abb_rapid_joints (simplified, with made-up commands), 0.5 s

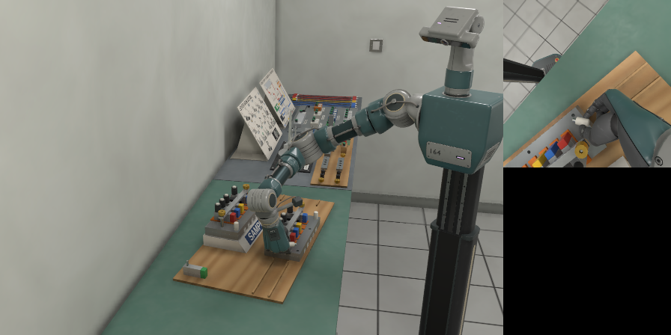R joints 34 56 -46 81 75 -98 -19, 385 -356 75, -75 -26 -61, 41 53 -74, 3, tips 15 34 124, 16 61 125, 6 45 63, -10 42 56, -22 41 51. Torso joints 842. Base. Camera 1581 572 959, -69 -62 -38, -67 74 -1
MoveAbsJ [34.3,55.6,-46.0,81.0,74.8,-98.0,-19.1], v10, fine, tool0;
g_MoveTo 3.3;
Set_thumb [15.0,34.5,123.8];
Set_index [15.5,60.8,124.8];
Set_middle [6.1,44.7,62.9];
Set_ring [-9.6,41.8,56.5];
Set_little [-21.8,41.5,50.9];
Set_torso [842.4];
Set_base [0.0,0.0,0.0];

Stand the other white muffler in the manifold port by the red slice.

MoveAbsJ [25.9,65.6,-43.9,102.6,63.6,-84.7,-1.9], v200, fine, tool0;
g_MoveTo 0.0;
Set_thumb [15.8,42.0,121.6];
Set_index [16.5,54.1,122.8];
Set_middle [6.0,44.8,62.9];
Set_ring [-10.6,42.7,55.6];
Set_little [-21.5,41.5,50.7];
